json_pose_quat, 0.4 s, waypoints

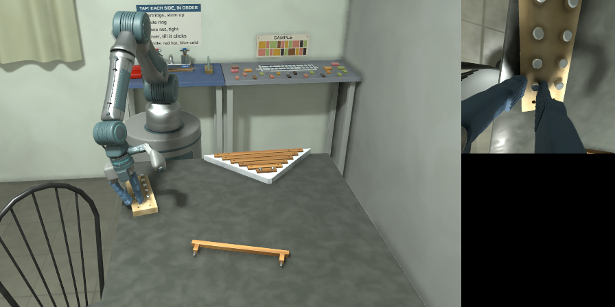R 501 -277 783, 10 22 -97, 41 88 24, 19. Base. Camera 1700 -596 1584, -77 43 -46, 48 88 0
{"arm": {"position": [0.501, -0.277, 0.783], "rotation": [0.028, 0.214, 0.969, 0.120], "gripper": 0.019}, "base": [0.000, 0.000, 0.000]}

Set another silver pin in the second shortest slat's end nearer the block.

{"arm": {"gripper": 0.000}}
